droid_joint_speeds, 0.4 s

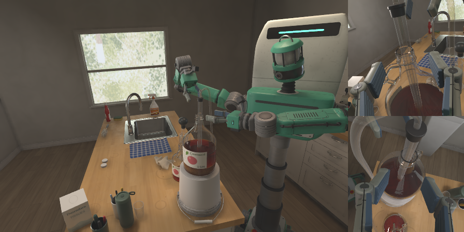R joints 153 76 66 111 -54 -74 -10, 426 -357 1449, 45 55 -71, 77 -63 0, 46. L joints 111 5 76 82 35 -24 75, 477 -237 1403, -10 -99 -5, -100 10 0, 60. Torso joints 480. Base. Camera 1195 82 1709, -75 -55 -36, -58 82 -5

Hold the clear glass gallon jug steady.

[-0.03, -0.03, -0.02, 0.01, -0.02, 0.06, 0.01, 0.60, -0.02, -0.08, 0.00, -0.08, 0.00, 0.00, 0.00, 0.48, 0.000, 0.000, 0.000, 0.000]
